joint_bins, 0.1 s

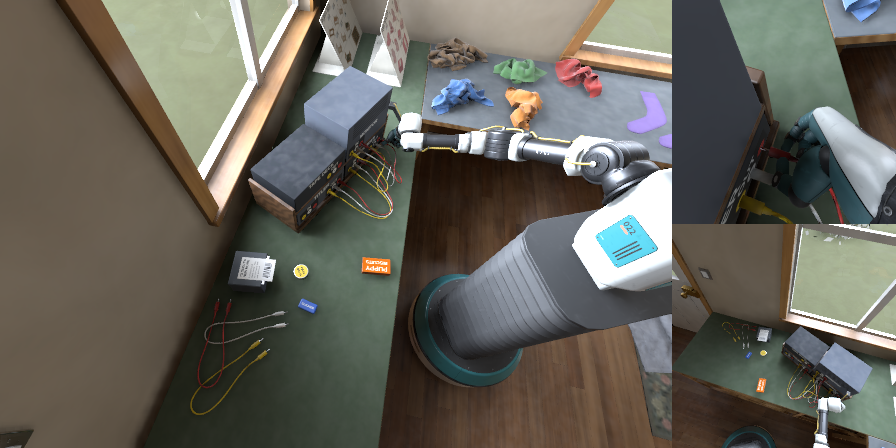R joints 8 52 60 27 -68 138, 356 -733 47, 56 -11 -82, -70 -59 -40, 1, tips 17 34 106, 19 56 108, 7 45 64, -10 43 57, -22 42 51. Torso joints 366. Base. Camera 786 149 1054, -13 -46 -88, -98 20 3

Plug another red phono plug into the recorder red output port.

128 128 128 128 128 128 0 128 128 128 128 128 128 128 128 128 128 128 128 128 128 128 128 128 128 128
